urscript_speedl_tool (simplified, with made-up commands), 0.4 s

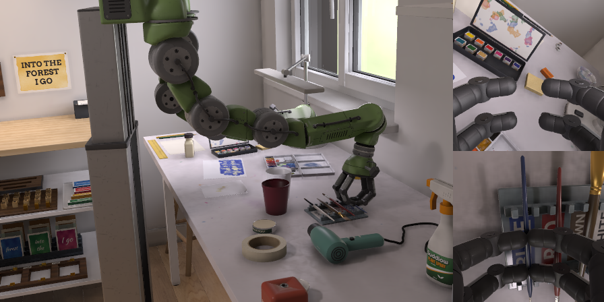R 330 628 1575, -23 97 -9, -92 -24 -29, 0, tips 17 -8 130, 18 6 130, -18 8 130, -18 -8 130. L 141 529 2130, -40 34 85, 70 -49 52, 21, tips 18 18 130, 18 -18 131, -18 -18 131, -18 18 131. Base. Camera 649, -1 27 96, 100 5 0

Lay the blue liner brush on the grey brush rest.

right: speedl(in_tool([0.000, -0.003, 0.012, 0.00, 0.00, 0.00]), a=5)
right: rq_move(255)
right: set_thumb([0.000, 0.000, 0.000])
right: set_index([0.000, 0.000, 0.000])
right: set_middle([0.000, 0.000, 0.000])
right: set_ring([0.000, 0.000, 0.000])
left: speedl(in_tool([0.000, 0.000, 0.000, 0.00, 0.00, 0.00]), a=5)
left: rq_move(213)
left: set_thumb([0.000, 0.000, 0.000])
left: set_index([0.000, 0.000, 0.000])
left: set_middle([0.000, 0.000, 0.000])
left: set_ring([0.000, 0.000, 0.000])
set_base([0.000, 0.000, 0.000])
